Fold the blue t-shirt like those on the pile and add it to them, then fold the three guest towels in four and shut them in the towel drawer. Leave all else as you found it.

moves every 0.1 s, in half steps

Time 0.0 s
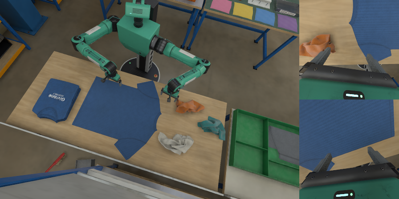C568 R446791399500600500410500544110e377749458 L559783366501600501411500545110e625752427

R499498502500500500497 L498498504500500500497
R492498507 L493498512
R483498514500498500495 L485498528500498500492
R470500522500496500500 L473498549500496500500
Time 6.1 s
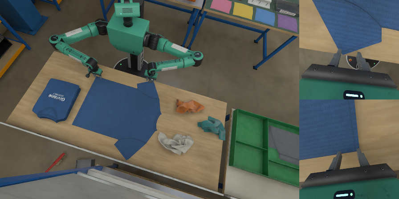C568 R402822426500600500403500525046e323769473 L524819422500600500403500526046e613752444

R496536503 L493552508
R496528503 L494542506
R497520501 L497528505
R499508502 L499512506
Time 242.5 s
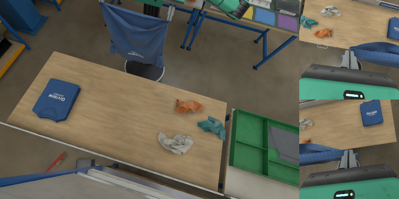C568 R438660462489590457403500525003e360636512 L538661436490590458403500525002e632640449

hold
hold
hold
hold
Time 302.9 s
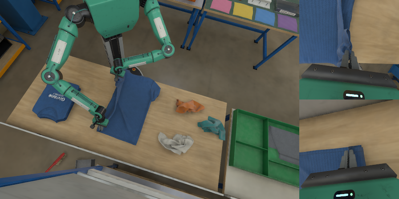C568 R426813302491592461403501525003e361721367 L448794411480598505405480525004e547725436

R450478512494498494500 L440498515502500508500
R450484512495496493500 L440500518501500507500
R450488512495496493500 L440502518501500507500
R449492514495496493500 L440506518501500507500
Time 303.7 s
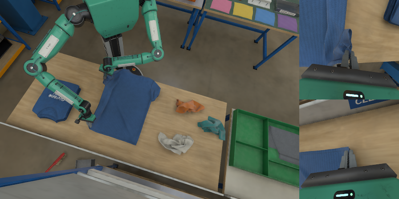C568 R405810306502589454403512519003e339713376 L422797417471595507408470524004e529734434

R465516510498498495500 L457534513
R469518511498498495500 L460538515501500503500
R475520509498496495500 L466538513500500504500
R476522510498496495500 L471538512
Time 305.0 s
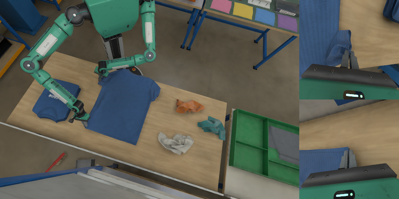C568 R395818308509588453403519516003e334713380 L409811421467594509409466524004e517742437

R504492502499500502500 L510490503
R509488500500502504500 L519482506
R514484499502504508500 L530472507
R519480499503506511500 L536466508e536480492
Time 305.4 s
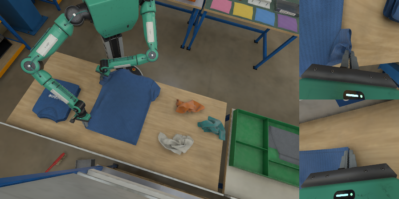C568 R397816308504589454403514518003e335713379 L414807422467594508409466524004e521741437

R522478498502506513500 L546464507
R525480495502506513500 L551466507499500497500
R528480495504506514500 L554470504
R528482495503508515500 L556476501
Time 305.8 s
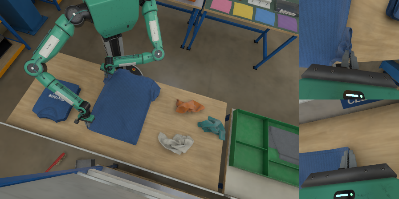C568 R402812307493590457403504523003e340714376 L425800422468595508409467524004e532736436

R531486494503508515500 L558482497
R532488495503508515500 L558486497502500501500
R533488493500508516500 L559488496501500503500
R533490493500508516500e555510473 L560488494e554478513
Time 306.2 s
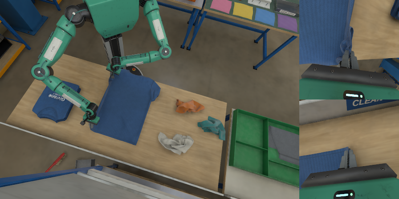C568 R408811305482589459404494528003e350717371 L437797421468594508409466524004e544733440

R535490494503508515500 L561492492
R533492493503508515500 L559494491501500503500
R532498495501508514500 L558500490503500506500
R532500495501506514500 L558506490502500508500
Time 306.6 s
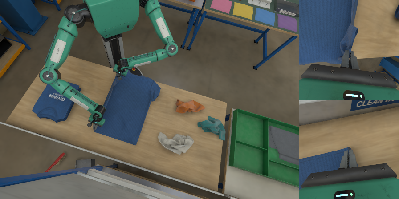C568 R417810303469587462408482534003e362720366 L451797418465593509410463523004e555730444

R533502493501506514500 L556512489501500510500
R535504494501508514500 L555518491503500511500
R531508497501508514500 L553522490503500511500
R530508496501506514500 L551524489501500510500
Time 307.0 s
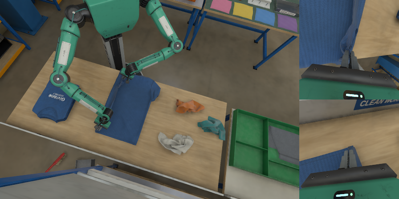C568 R423812301459584465412473539003e375723364 L462801416458590511413457523004e565730453

R528510495501506514500 L550526488501500510500e529502531
R528510495503508515500 L549528490502500513500
R528512495503508515500 L546532491502500513500
R527514496502506513500 L545536493502500513500
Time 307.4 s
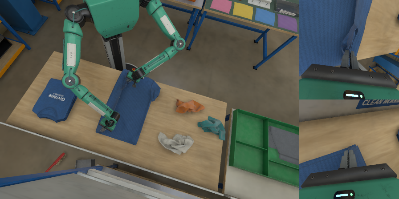C568 R430816299447579470418461543003e391727364 L473809413450586513417448522004e570732460

R524518497502506513500 L541540492503500511500
R520520497502506513500 L535544494501500510500
R516518500501506510500 L528544495501500507500
R513518500501504507500 L522544496502498505500
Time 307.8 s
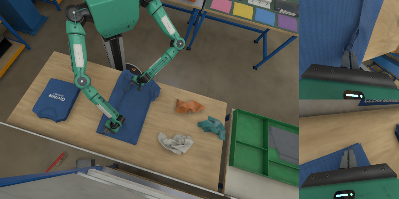C568 R434821298439575475424454545003e407731366 L481818411445582514421443521004e571737466

R509516500500502504500 L515534497
R504512500501502503500 L510526499501500503500
R501504503 L504514500
Le498498495
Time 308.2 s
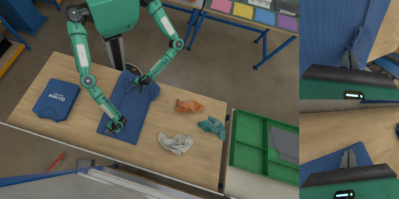C568 R435823298438574476425452546003e415733369 L483824411443581515422441520004e569740467

R498496504499500502500 L499498502
hold
hold
hold
hold
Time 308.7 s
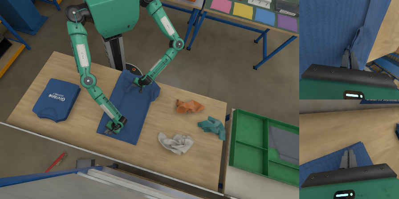C568 R435823298437574476425452546003e415734369 L483823411443581515421441520004e570739466

R495496504
hold
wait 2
R498496504
R498498504
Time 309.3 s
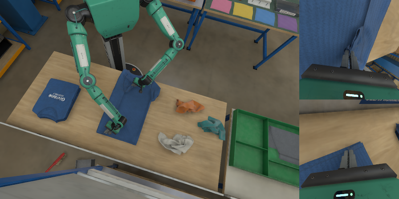C568 R435823298437574476425452546003e414734369 L483823411443581515421442520004e570739466

R498500504 L502502501
R500502504 L504504500
R501506503 L507508499
R501508503 L509510500
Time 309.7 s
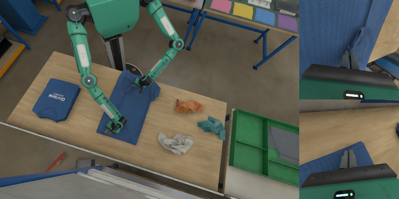C568 R435825298437574476426452546003e416734370 L484825410443581515421442520004e569740467

R500504504 L506510501
R500500504500500500521 L504506500500500500519
R501498503 L504500502
R504498502 L504498502
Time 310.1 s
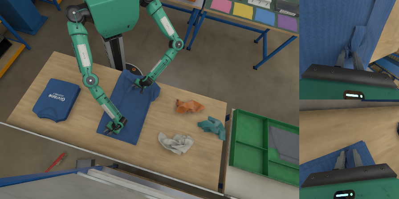C568 R435826298437574476426452546024e418735371 L485826410443581515421441520023e569740467

L504498500
R503496504 L504498500
R504496502 L504498500
R505492503 L504496500
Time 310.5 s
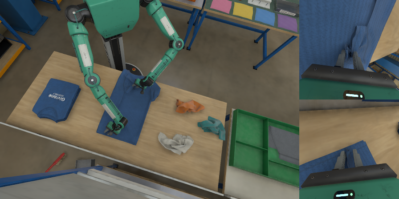C568 R436826298437574476426452546024e421735372 L486826410443581515422441520023e569740467

R512484507 L512488499
R518476510 L520474497
R527464513 L528462495
R529458518499498497500 L528456495499500497500
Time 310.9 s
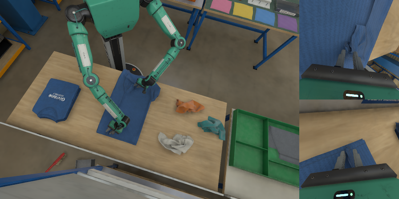C568 R442820299437574476425452546024e419733370 L491820408444581515421442520023e572737468

R523456524500496491500e450472475 L517454498497500489500
R511456531501494485503e426468469 L503458504494500481500
R503460533502492479500 L490464506494500474500
R498464533502490476500 L483470511493500471500
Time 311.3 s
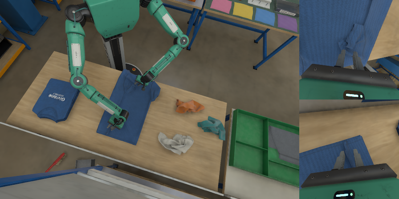C568 R444812304447580473419460542027e403727364 L492813408454588512415453522023e576730466

R495466534502490476500 L476472514493500471500
R493470535502490479500 L470476518493500471500e484472455
R489478533502492480500 L462482520492500473500
R486482531502492480503 L459488521494500477500
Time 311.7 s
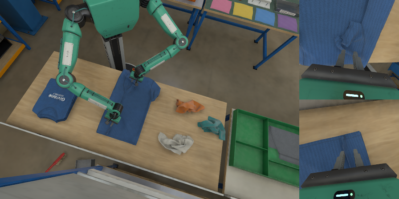C568 R443806312465589470409476535027e384724362 L484808412476597506406476524023e573724457

R486486526501494485500 L463494518496500482500
R490492519502496492500 L472498514497500489500
R497496510 L488500509
hold
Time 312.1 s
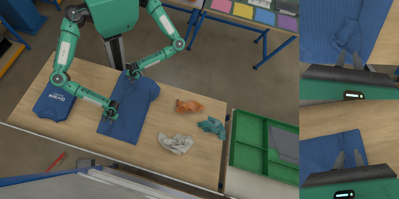C568 R441804315470591470407480532030e376722363 L479807414483598504405483524023e568725452

L502498501500500500500
hold
hold
L500498504
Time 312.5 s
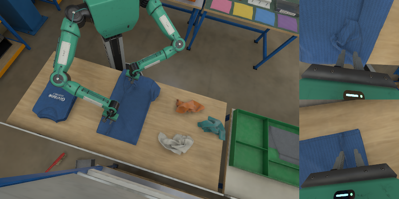C568 R441804315470591470407480532030e376722363 L479807414483599504405483524023e568725452

R499498502498500499500
hold
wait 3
R502498501
R504498502
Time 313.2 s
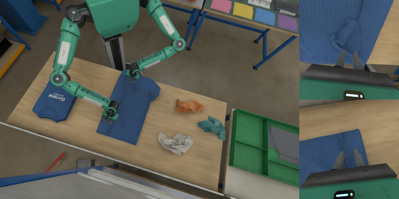C568 R440804315471591469407481532030e376722363 L479807414483598504405483524023e568725452

hold
hold
hold
B500501498
B500504493
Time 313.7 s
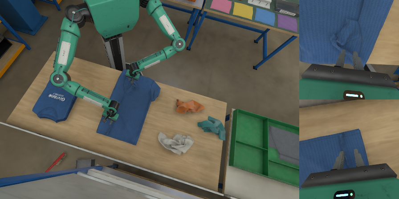C568 R441805315471591469407481532030e376723363 L479807414483598504405483525023e568725452

B500508486
B500512479
B500516472
B501520466
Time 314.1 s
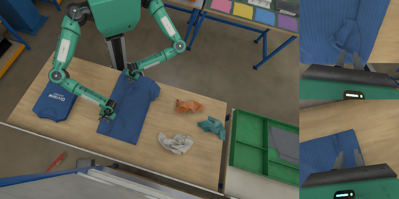C568 R434805317469591471409481538030e372723370 L478807414483598505406483530023e569725447

B501524459
B501527453
B501530448
B502532443
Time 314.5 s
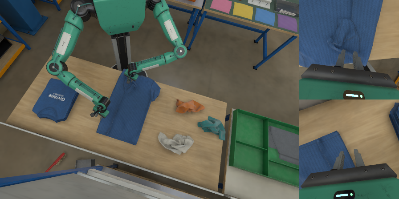C568 R419805325465591476416481550030e365723386 L477807415484598507411483543023e571725434

B502535437
B502538433
B502540430
B503543425
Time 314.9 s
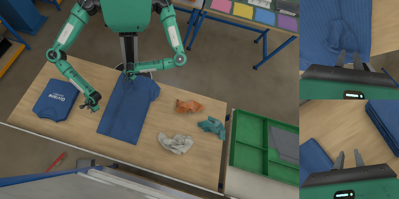C568 R399805340461591483427481566030e359723410 L474807416486598510422483560023e570725416

B503544423
B503546420
B503546419
B504548416
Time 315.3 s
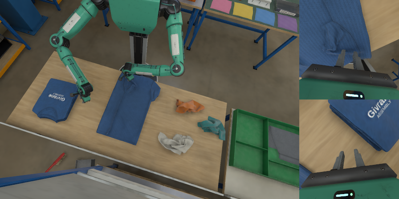C568 R383805359458591492443481580030e358723440 L472807418489598513436483575023e565725395

B504548416
R502498501 B504548416
B503547416
B503547417
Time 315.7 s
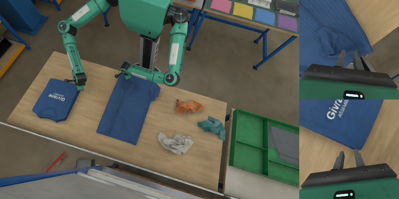C568 R367805390458591504468481593030e365723471 L469807421493598516460483590023e553725375

B503547419
B503545421
B503544422
B503542426
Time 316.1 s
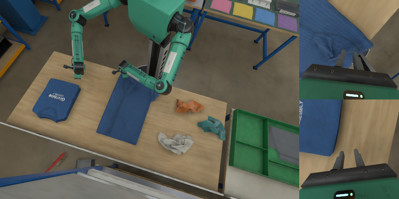C568 R361804419460591514491481598030e379723498 L468807425497598517483483597023e538725359

B503540431
B502537434
B502535438
B502532444
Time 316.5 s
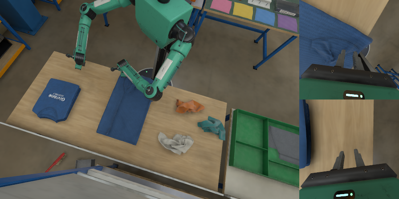C568 R361805441463591521509481598030e395723517 L467807427500598517501483598023e523725349

B501529449
B501526455
B501523461
B501519467
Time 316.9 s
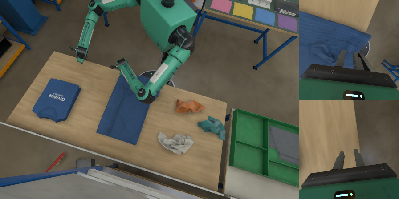C568 R365804459467591526524481595030e408723528 L467807429503598517516483597023e512725344

B500515473
B500511480
B500507487
B500504494
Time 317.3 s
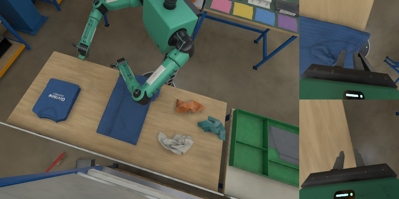C568 R367804468469591529531481593030e415723533 L467807430504598517523483596023e506725342

hold
hold
R506498497497496496500 L502498488497494501500
R514498491497494494500 L504496472497486501503
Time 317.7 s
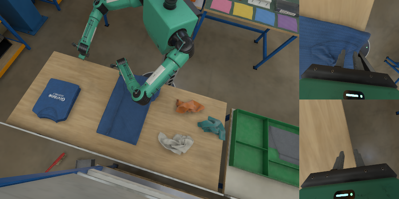C568 R368805468470591528530481594030e415722533 L467807429504599516522483596023e506725341

R523498487494490490500 L503496456495480502500
R527498483491486486500 L504496446492474502500
R531498480491484484500 L504496438492470502500
R536498479492484482500 L505496437492470502500
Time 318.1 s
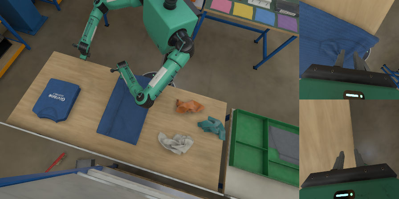C568 R373805464477595520519484597030e416722535 L468806418500599512504488599026e513723335

R542498477492484482500 L507496433492468502500
R545500476490484481500 L507496433492468502503e535486469
R546500477489484483500 L507498433492468502500e531484471
R548500478489484483503 L506498430492468502500
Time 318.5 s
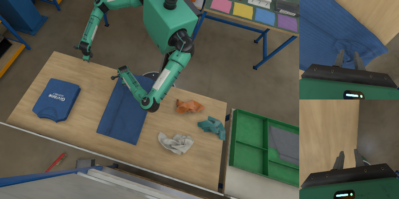C568 R382805459488599511505489599030e417723537 L469806404496600505480494598029e521721328

R551500477490482481500 L508498431490466501500
R553498474490482481500 L508496434490466501500
R555498473490484481500e501504494 L511498433492468502500
R557500474492484482500e499504493 L511498433492468502503
